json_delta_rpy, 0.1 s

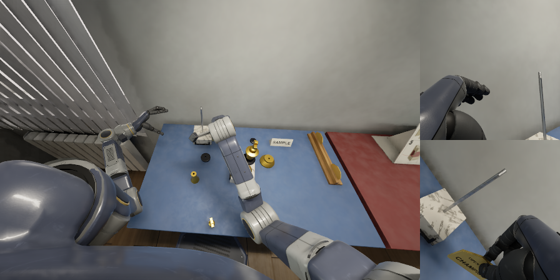R 517 85 965, 22 -18 -96, 89 44 12, 0, tips 15 39 125, 16 53 126, 6 45 64, -10 42 58, -22 41 52. L 513 378 962, 46 -71 -53, -75 0 -66, 96, tips 15 12 123, 21 -106 124, 4 -106 125, -13 -107 122, -28 -104 102. Base. Head 16 53. Camera 104 22 1475, 57 16 -81, 27 -96 0

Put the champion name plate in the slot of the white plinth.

{"right": {"position": {"x": -1.0, "y": 18.8, "z": -14.4}, "rotation": {"roll": -0.2, "pitch": -0.1, "yaw": -2.7}}, "left": {"position": {"x": 2.7, "y": -1.9, "z": -6.4}, "rotation": {"roll": -1.4, "pitch": -1.3, "yaw": -0.5}}}
